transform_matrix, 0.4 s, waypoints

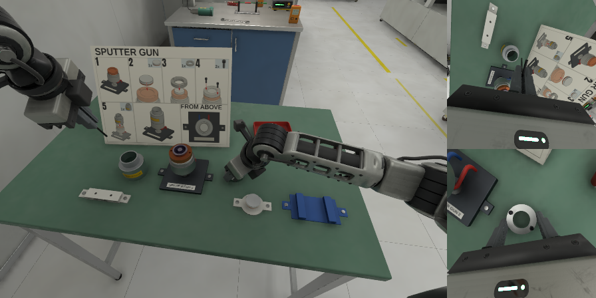R 463 -127 17, 37 20 -91, 48 -88 1, 59. L 510 191 220, 37 -3 -93, 92 -12 37, 3. Base. Head -12 47. Camera 118 -16 499, 67 -14 -73, -21 -98 0
right matrix: 0.794 0.480 0.373 0.463 0.437 -0.877 0.198 -0.127 0.422 0.006 -0.907 0.017; gripper: 0.059
left matrix: 0.125 0.921 0.369 0.510 0.992 -0.121 -0.035 0.191 0.013 0.370 -0.929 0.220; gripper: 0.003
base: 0.000 0.000 0.000
head: -0.208 0.820

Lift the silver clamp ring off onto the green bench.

right matrix: 0.794 0.480 0.373 0.462 0.437 -0.877 0.198 -0.128 0.422 0.005 -0.906 0.017; gripper: 0.076
left matrix: 0.125 0.921 0.369 0.510 0.992 -0.121 -0.035 0.191 0.013 0.371 -0.929 0.220; gripper: 0.000
